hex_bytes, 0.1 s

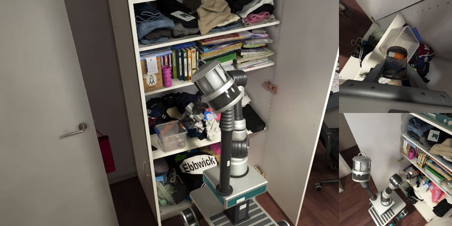R 38 1201 1741, -39 81 43, -63 -58 51, 73. Camera 2110, -4 54 84, 100 7 0

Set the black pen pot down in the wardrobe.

7AF7937F47F87B36F272B
